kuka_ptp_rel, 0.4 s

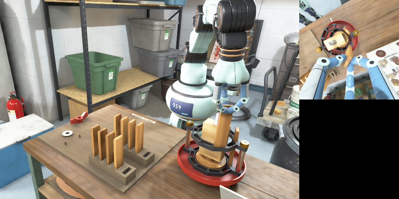R joints -33 50 38 5 93 -2, 528 369 286, -14 5 -99, 82 57 -9, 7, tips 0 -16 146, 6 7 143, -6 7 143. Torso joints 320. Base. Camera 1121 528 549, -74 -54 -39, -60 80 4

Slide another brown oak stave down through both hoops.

PTP_REL {A1 0.39, A2 0.44, A3 7.12, A4 0.45, A5 -7.34, A6 -1.11}
GRIP(0.0)
